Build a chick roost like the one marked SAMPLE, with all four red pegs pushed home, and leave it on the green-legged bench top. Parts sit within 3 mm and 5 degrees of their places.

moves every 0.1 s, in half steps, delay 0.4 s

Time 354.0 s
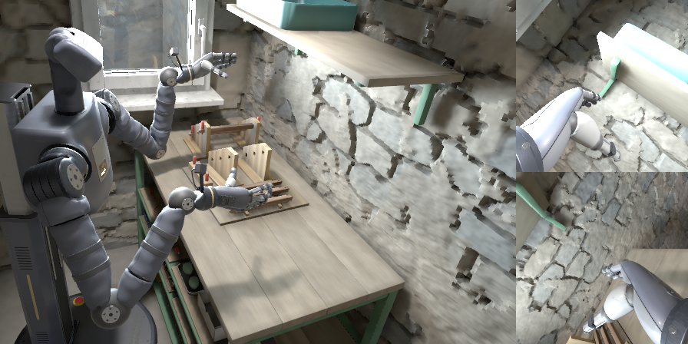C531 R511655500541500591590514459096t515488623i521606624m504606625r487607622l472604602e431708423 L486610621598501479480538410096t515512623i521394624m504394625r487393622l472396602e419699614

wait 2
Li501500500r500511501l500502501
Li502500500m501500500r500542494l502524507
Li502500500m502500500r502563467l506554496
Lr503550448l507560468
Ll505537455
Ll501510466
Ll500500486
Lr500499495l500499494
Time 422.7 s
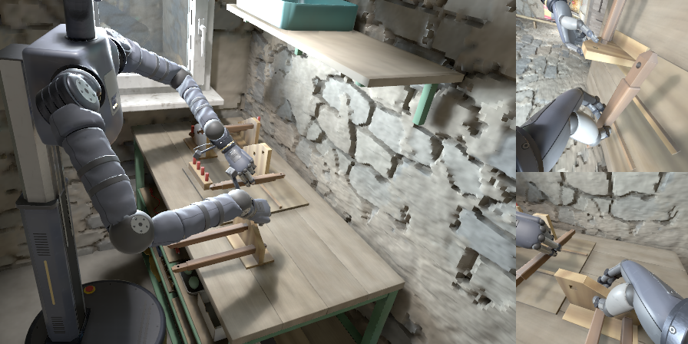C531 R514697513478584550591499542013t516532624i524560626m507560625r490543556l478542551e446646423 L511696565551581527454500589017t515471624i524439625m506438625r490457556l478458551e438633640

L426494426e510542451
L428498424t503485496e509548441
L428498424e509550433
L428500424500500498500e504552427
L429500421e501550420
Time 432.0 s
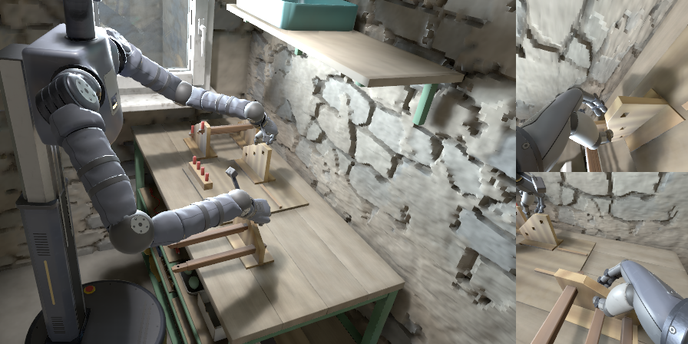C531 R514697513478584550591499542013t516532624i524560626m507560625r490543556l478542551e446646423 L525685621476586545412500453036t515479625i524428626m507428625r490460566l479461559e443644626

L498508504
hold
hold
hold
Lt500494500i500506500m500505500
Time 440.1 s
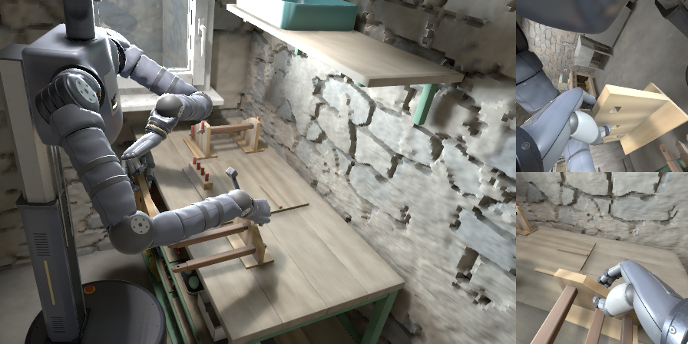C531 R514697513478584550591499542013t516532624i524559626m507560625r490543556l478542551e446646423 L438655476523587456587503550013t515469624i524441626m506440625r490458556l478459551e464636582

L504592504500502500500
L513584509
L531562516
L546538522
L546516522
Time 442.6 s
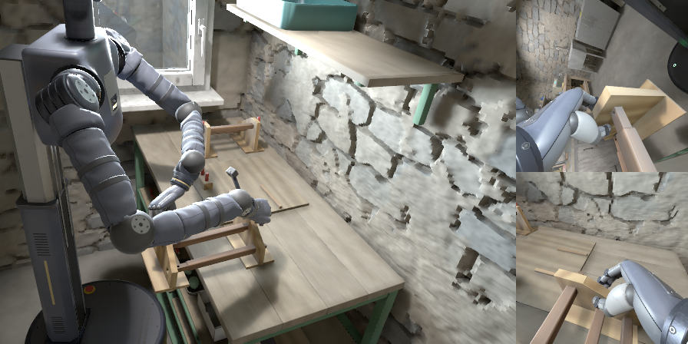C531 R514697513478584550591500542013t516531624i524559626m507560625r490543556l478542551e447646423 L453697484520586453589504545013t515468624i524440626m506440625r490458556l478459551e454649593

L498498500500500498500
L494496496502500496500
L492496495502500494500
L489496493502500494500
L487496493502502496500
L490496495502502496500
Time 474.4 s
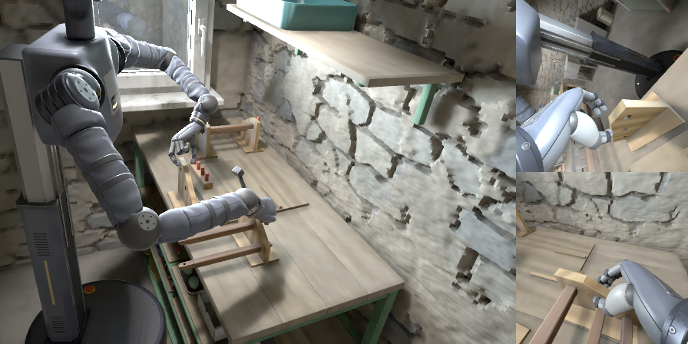C531 R519697515477584550591500542013t516532624i524559626m507560625r490543556l478542551e449647426 L455685566520587454591500541035t515478624i524428625m507428625r490460566l479461559e423622654

L505522488e513508489
L504512494
L502502498
hold
hold
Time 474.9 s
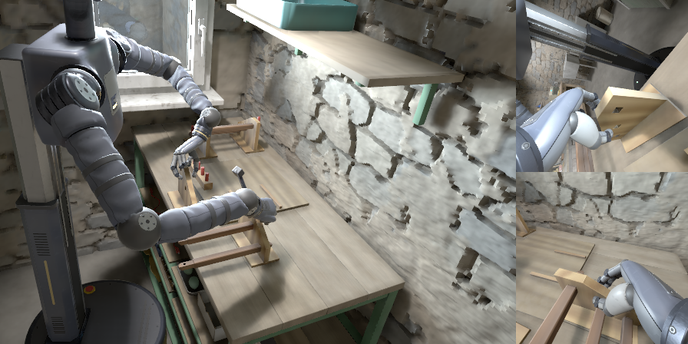C531 R519697515477584550591500542013t516532624i524559626m507560625r490543556l478542551e449647426 L458695561520587454592501540035t515478624i524428625m507428625r490460566l479461559e428629649

L500500500t500497500i500503500m499504500
Lt500496500i500504500m499505500
Lt500496500i500504500m500505500
Lt500497500i500504500m500505500
Lt500497500i500504500m500505500
Lt500497500i500504500m500505500
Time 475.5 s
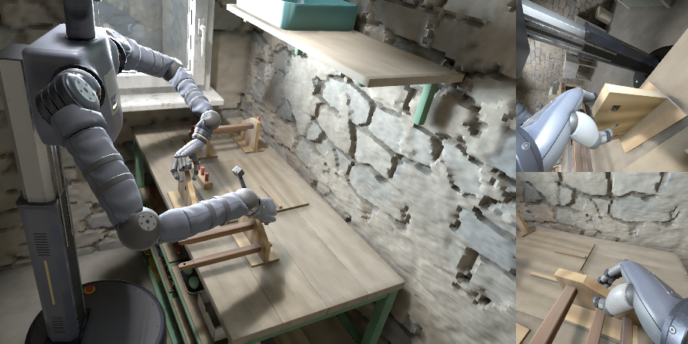C531 R519697515477584550591500542013t516532624i524559626m507560625r490543556l478542551e449647426 L458696560520587454592500540032t515477624i524430625m506430625r490460566l479461559e429629649

Lt500497500i500504500m500505500
Lt500496500i500504500m500505500
Li500504500m500500499
Lt500496500i500504500m500499499
Lt500499500i499500500m500502499
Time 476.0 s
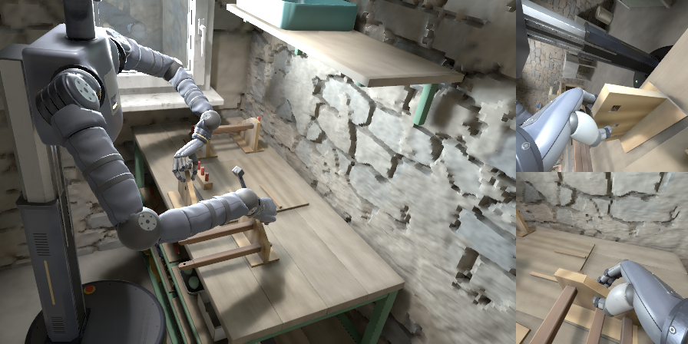C531 R519697515477584550591500542013t516532624i524559626m507560625r490543556l478542551e449647426 L458696560520587454592500540020t515472624i524436625m506438625r490460566l479461559e429629649

Lt500495499i499502499m500506499r500500499l500500499
Lt501489497i499505498m500508498r500500497l501500497
Lt501486496i499507498m499508497
Lr500500497l501499497
Li499507498m499508497r500500497
Lt501487496r500500497l500500498
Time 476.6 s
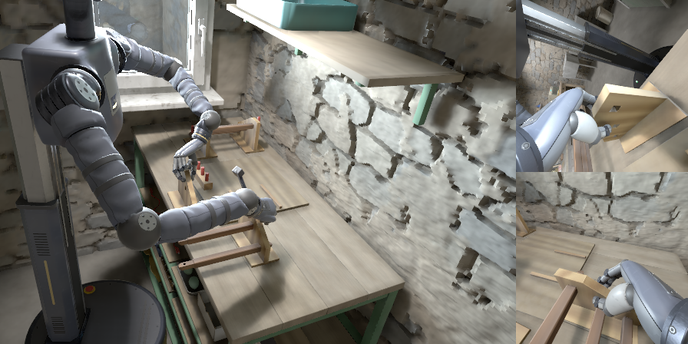C531 R519697515477584550591500542013t516532624i524559626m507560625r490543556l478542551e449647426 L458696560520587454592500540015t515469624i523438625m506439625r490460566l478461559e429629649

Lr500500497l500500498
hold
L500498500m500508497r500499497l500499498
L500482500
L502464500
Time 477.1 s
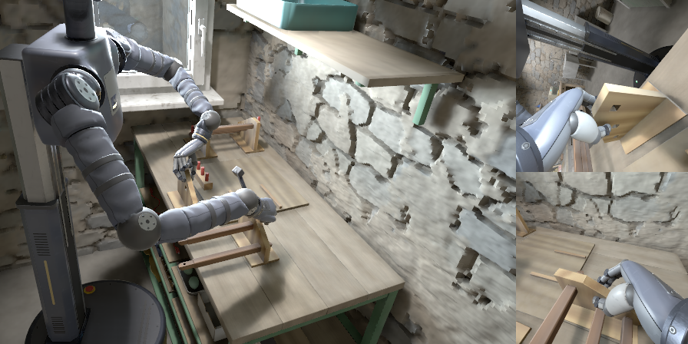C531 R519697515477584550591500542013t516532624i524559626m507560625r490543556l478542551e449647426 L458696560520587454592500540013t515468624i523439625m506440625r490460561l479460555e429629649

L502448500r499499499l500499498
L500440502
L498446500
Rt500514495m499495498 L500460500t499486496r500499499
L500480500
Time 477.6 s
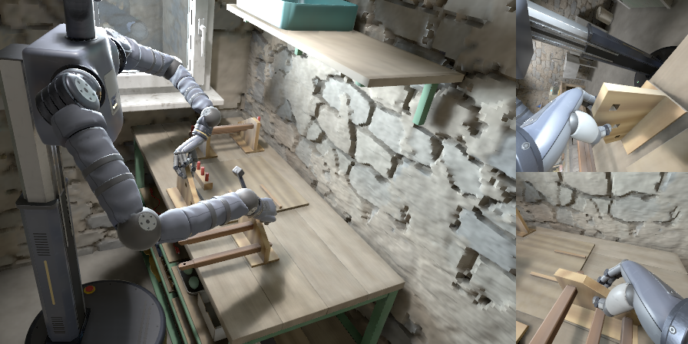C531 R519697515477584550591500542013t516532624i524559626m507560625r490543556l478542551e449647426 L459691560520587454591500540013t516468624i523439625m506440626r490459557l479459552e429627649

hold
hold
hold
hold
L491484491
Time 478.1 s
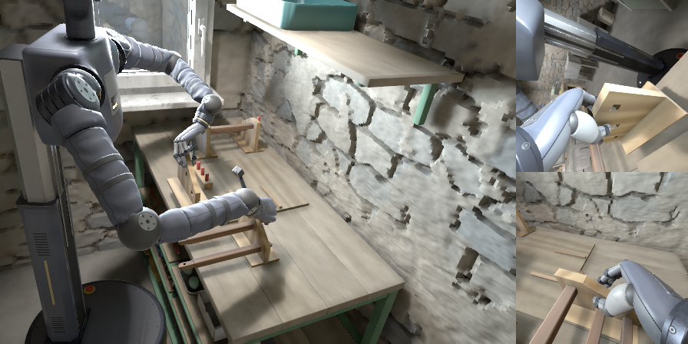C531 R519697515477584550591500542013t516532624i524559626m506560625r490543556l478542551e449647426 L458681560520587454592500540013t516468624i523440625m506440626r490458556l478458551e429623651

L482470477
L471454462e516484497
L464444451
L457438441
L454440433
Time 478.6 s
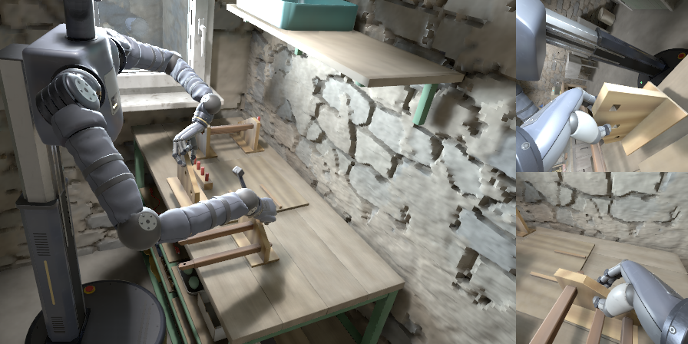C531 R519697515477584550591500542013t516531624i524559626m506560625r490543556l478542551e449647426 L457679559520587454592500540013t516468624i523440625m506440626r490458556l478458551e429623651

L456446425
L457456417
L459470411
L462482407e574510418
L466490404
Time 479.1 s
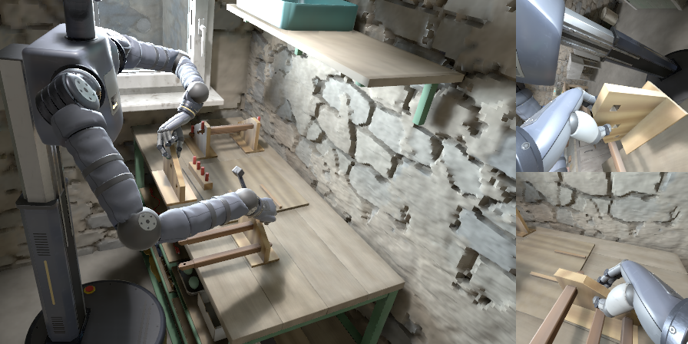C531 R519697515477584550591500542013t516532624i524559626m506560625r490543556l478542551e449647426 L446664543520587455591500540013t516468624i523440625m506440626r490458556l478458551e436621648

L468496402
L472500402
L478508403500500498500
L493532414
L506556427
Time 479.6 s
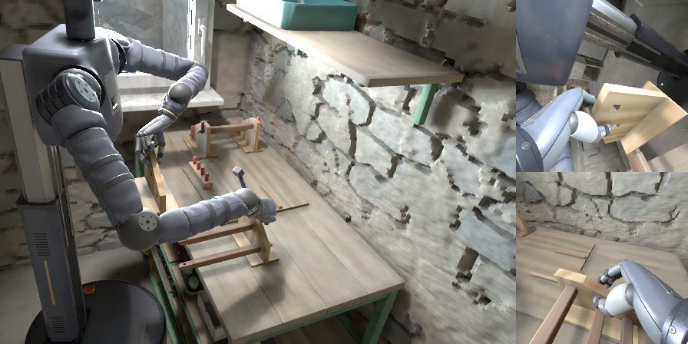C531 R519697515477584550591500542013t516532624i524559626m506560625r490543556l478542551e449647426 L436659518520587455592500540013t516468624i523440625m506440626r490458556l478458551e455623627

L515570439
L520576448i499506498m500509496r500499500
L522578452
L525578456
L529574462
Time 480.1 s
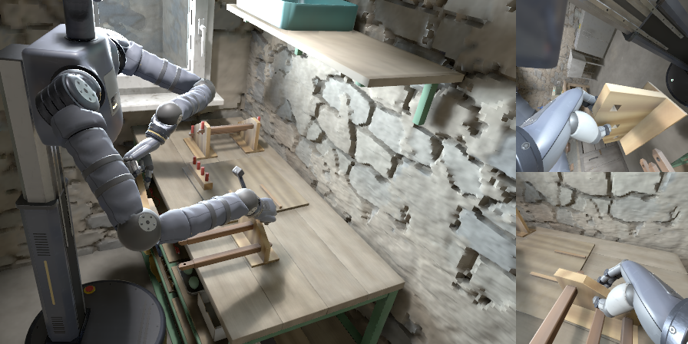C531 R519697515477584550591500542013t516532624i524559626m506560625r490543556l478542551e449647426 L433668494520587455592499540013t516468624i523440625m506440626r490458556l478458551e464630601

L536566473
L548546492
L553528510
L547512516e501494512
L535504515e503492512
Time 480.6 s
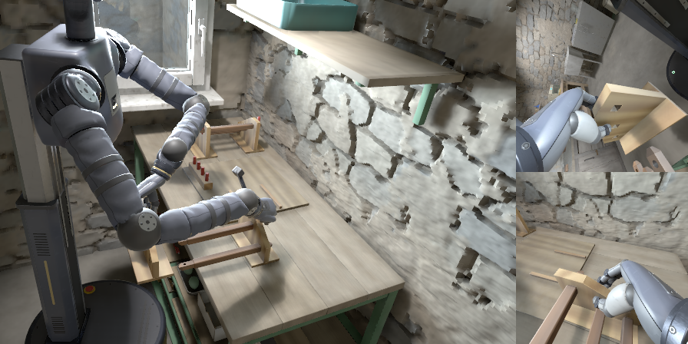C531 R519697515478584550591500542013t516532624i524559626m506560625r490543556l478542551e449647426 L440689482520587455592500540013t516468624i523440625m507440626r490457556l478458551e461641589

L519500509e503494508
Rt499514496i498490496
hold
hold
R502502500 L504504504500498502500
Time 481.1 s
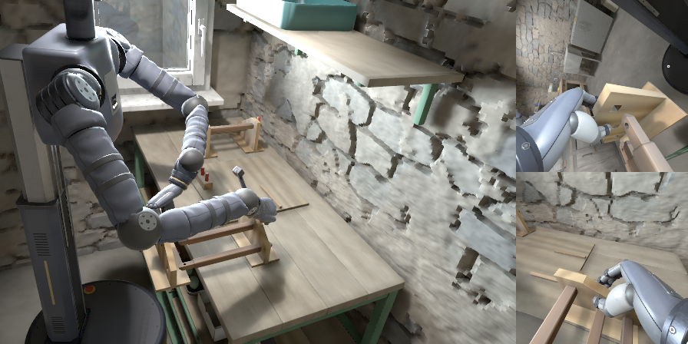C531 R519697515477584550591500542013t516532624i524559626m506560625r490543556l478542551e449647426 L452695484520587455592500540013t516468625i523440625m507440626r490457556l478458551e460642590

R504502502 L508510505500498504500
R504504502 L511508507
L511504507t499486496i500505499
L513500507
Rm500497499 L515498507
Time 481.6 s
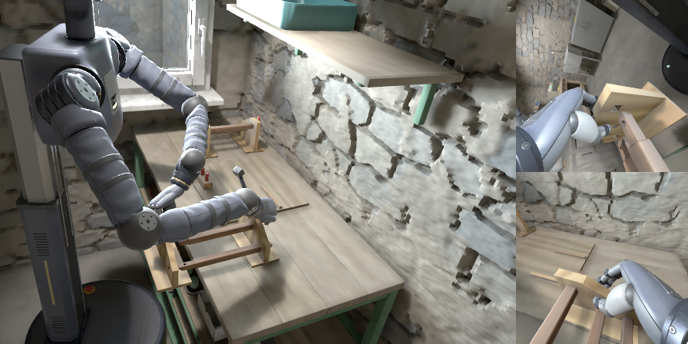C531 R519697515477584550591500542013t515531624i524559626m506560625r490543556l478542551e449647427 L452696484520587455591500541013t516468625i523440625m507440626r490457556l478458551e460642590

L515498507
L513498507
L513498507
R502502500 L513498507
L513498507
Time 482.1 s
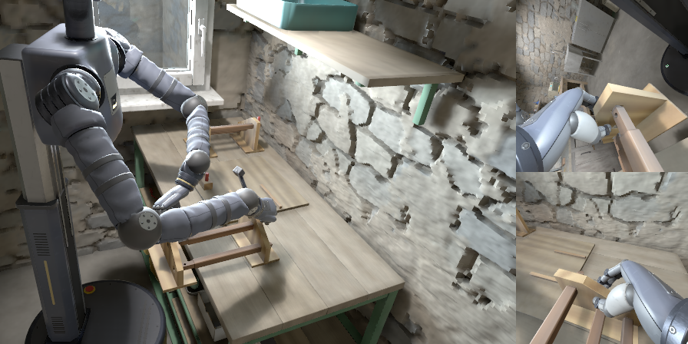C531 R519697515477584550591500542013t515531624i524559625m506560625r490543556l478542551e450647427 L456697486519587455591501541013t516469625i524440626m507440626r490457556l478458551e459643591

L510498505
L506498504
hold
hold
hold
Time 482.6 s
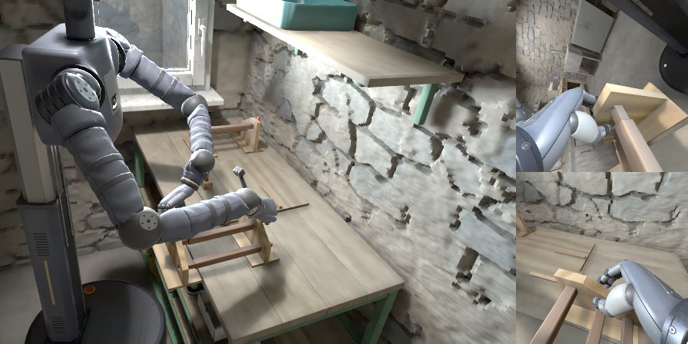C531 R519697515477584550591500542013t515531624i524558625m506560625r490543556l478542551e450647427 L459697487519587455591501541013t516468625i524440626m507440626r490457556l478458551e459642592

L500494500
L502492502
L504490502t499486495m498510495
L506492504
L510494505
L515498509
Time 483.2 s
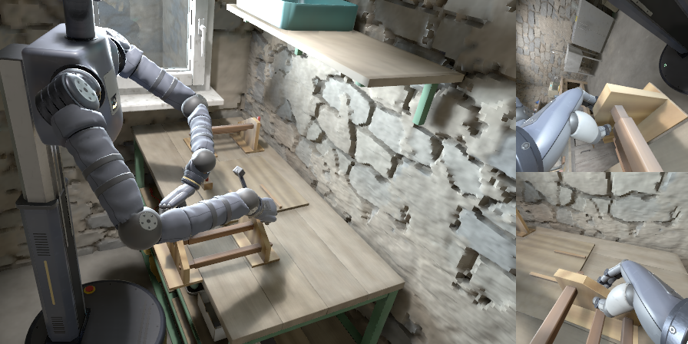C531 R519697515477584550591500542013t515531624i524559625m506560625r490543556l478542551e450647427 L459696488519587455591501541013t516468625i524440626m507440626r490457556l478458551e459642593

R498502500 L519498511
R496500500 L525498510
R506498504t501513496m500494498 L533498513500498500500
R519498509 L540498519t500489497i499507498m500511495
R534498517 L546498524
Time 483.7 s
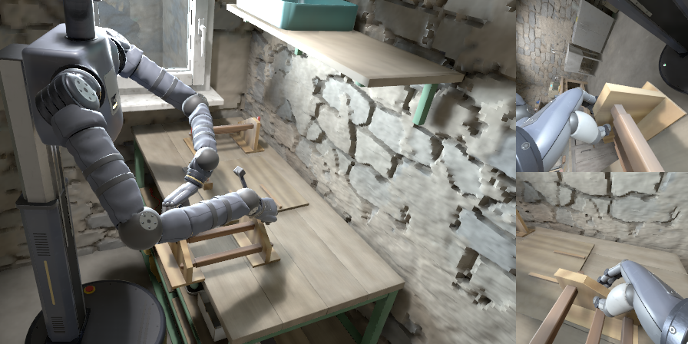C531 R520697515478584550591500542013t515532624i524559626m506560625r490543556l478542551e450647427 L462696489519587455591501541013t515468624i524439626m505440626r490457556l478458551e460642593

R542498523 L554498526e507488507
R548496524 L558498527e508486505
R548496524 L556498528e506490504
R546496522 L550500526e504492502
R542496521 L546500522t501489497i498508497m500512494e504492500
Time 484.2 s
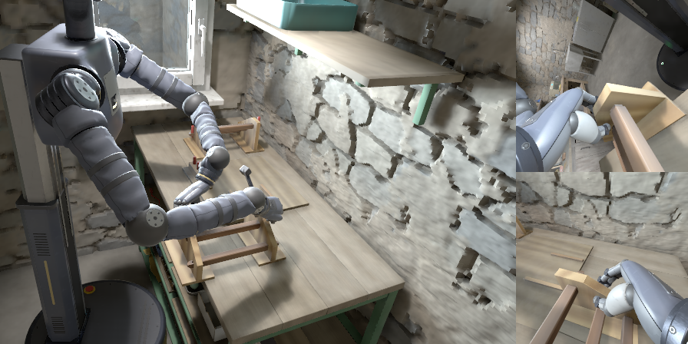C531 R525697518478584550591500542013t515533624i524560626m506561626r490543556l478542551e453647431 L470695492518587455591502541013t515467624i525438626m506438626r490457556l478458551e460641594

R531500516 L536502517e504496498
R519502511 L523504512e502498498
R508502505 L513504507e500500498
hold
L504504504
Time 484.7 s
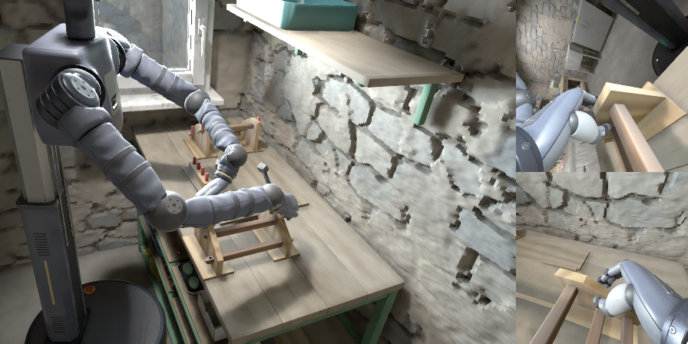C531 R537697524477584550591500542013t515532624i524560626m506561626r490543556l478542551e461646443 L484695498519587455591502541013t515467624i524439626m507439626r490457556l478458551e461639595

hold
hold
Rt501510497i499492498m500496498 L502506504500500500500t501492497i499506498m499509496
Rt500503499i500497499m500498499 Lt500497499i500502499m500503499
Rt500499500i500501500m500501500 L504504504t500501500i500499500m500499500
Rt500498500i499502500m500502500 Lt500502500i500498500m500498500
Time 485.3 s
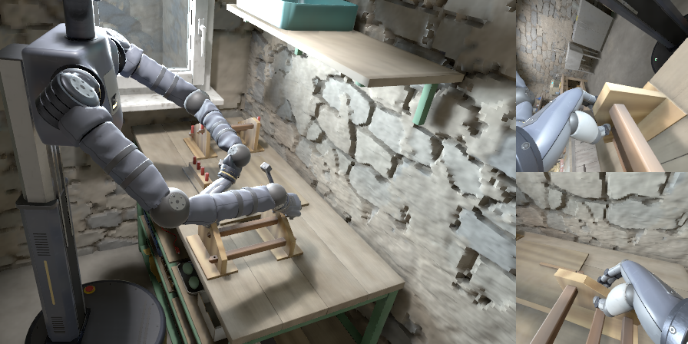C531 R539697525478584550591500542013t515532624i524560626m506560626r490543556l478542551e463646446 L485696499519587455591502541013t515467624i524439626m507439625r490457556l478458551e461639594

Rt500497500i499503500m500503500 L502504502t500503500i500497500m500497500
Rt500496500i500504500m500504500 Lt500505500i500496500m500497500
R502498500t500491500i500511499m500510499r500499502l500499504 Lt500509500i499491499m500490499r500501502l500502504
Rt500493500i500509499r500498506l500499503 Lr500502506l500501503
Rr500499504l501498505 Li500496500m499495500r500501504l501502506
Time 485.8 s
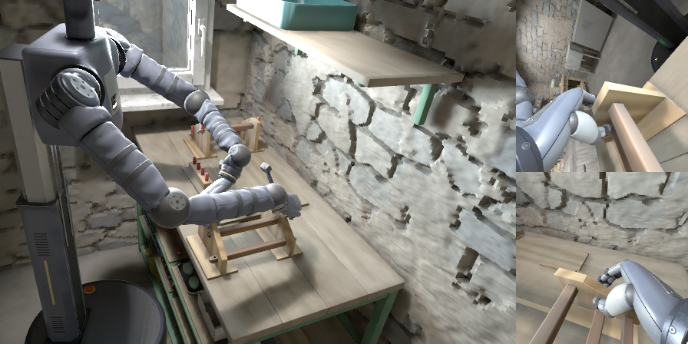C531 R539697525477584550591500542018t515530624i524562626m507563626r490543556l478542551e463646446 L486696499519587454591502541018t515469624i524436626m507436626r490457556l478458551e461639594

Rm500501500l500500503 Ll501501504
Rr500500502l500500503 Lr500500502l500500503
Rl500500503 Lm500501500l500500502
Rr500500502l500500502 Lr500500502
Rr500500502 Lr500500502
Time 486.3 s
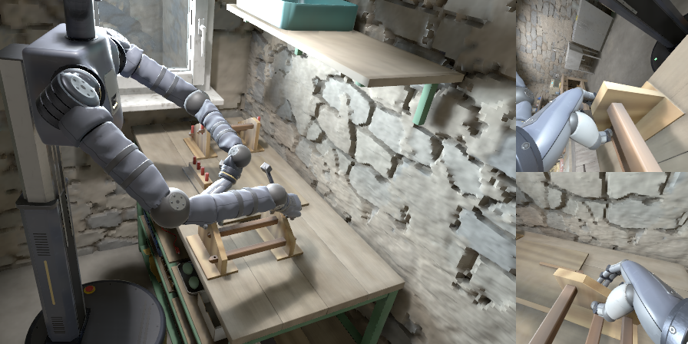C531 R539697525477584550591500542036t515522624i524572625m507573625r490541561l479540555e463646446 L486696499519587455591502541036t515478624i524427625m506427625r490459561l479461556e461639594

Rr500500502l501500501 Lr500500502l501500501
R500498500r500500502 L498496502r500500502
R503486492 L497486508l500500501
R507472483r500499501l500499501 L495472514r500501501
R510462477 L492458521r500501501
R510454473r500499501 L488450527e505474540
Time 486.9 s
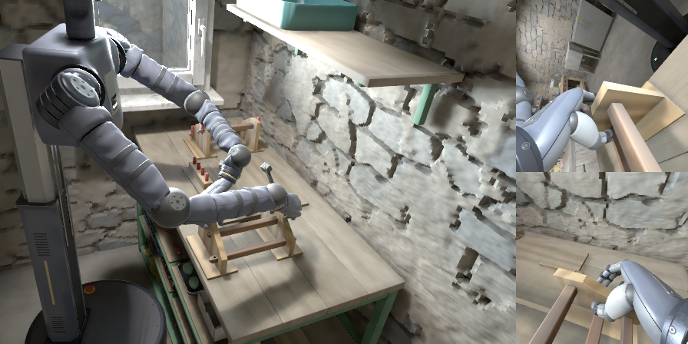C531 R539697525477584550591500542036t515521624i524573625m507572625r490541564l479540559e463646446 L486696499519587455591502541036t515478624i524428625m506428626r490459564l479461559e461639594

R509446465 L483446534e504470548
R507442457 L477442540
R498444450 L472442544
R492442447 L468444549
R487448445e486472449 L466446547
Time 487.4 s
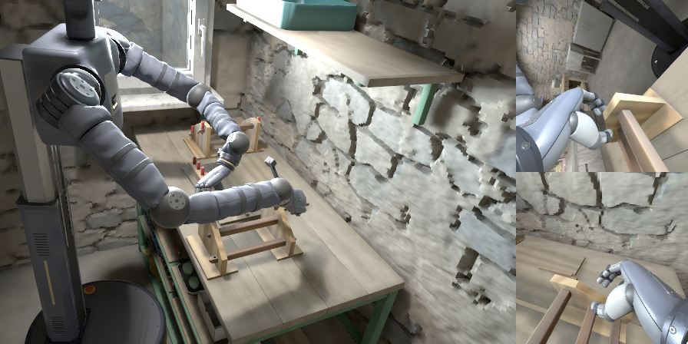C531 R541688519478584550591500542036t515521624i524573625m507572625r490540566l479539560e463642442 L484686505519587455591501541036t515478624i524428625m506428626r490460566l478461560e462635601

R488452449 L468452545
R491464461 L475464534
R494476472 L484476523
R497488486 L493488513
R500496496
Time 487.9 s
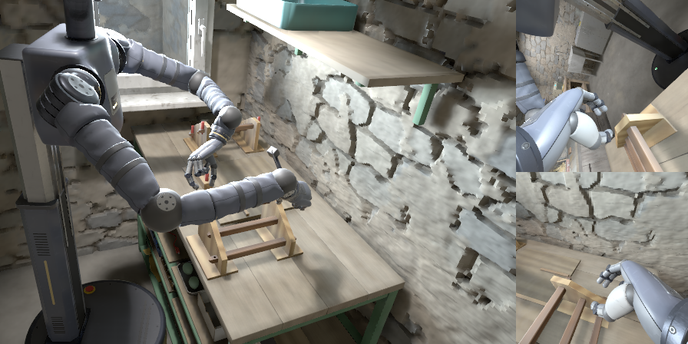C531 R540672505478584550591499541036t515521624i524573625m507572625r490540566l479539560e461636430 L475671517520587455591501541036t515478624i524428625m506428626r490460566l478461560e459628617

L500500500
hold
hold
Lt500504501i499495501m500504498
Lt500514502i497484502m499517487
Lt501525501i496474500m499526469
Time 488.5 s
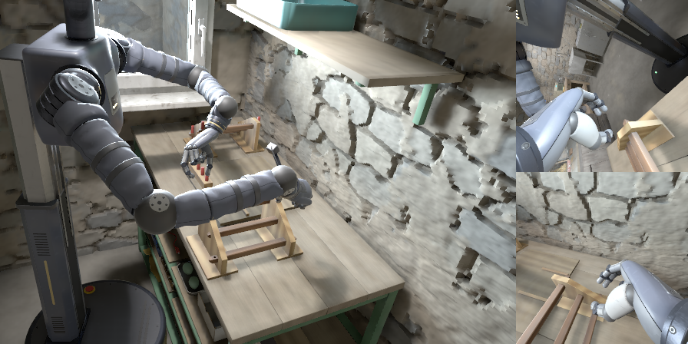C531 R539668500477584550591500542036t515521624i524573625m507572625r490540566l479539560e459633425 L472666522519587455591502541036t515478624i524428625m506428626r490460566l478461560e457625623

Lt501528498i495474497m500523460
Lt501520497i494483496m501510469
Lt500510498i495493498m501502481
hold
Lm500500496
L498500502t500496501i500509502
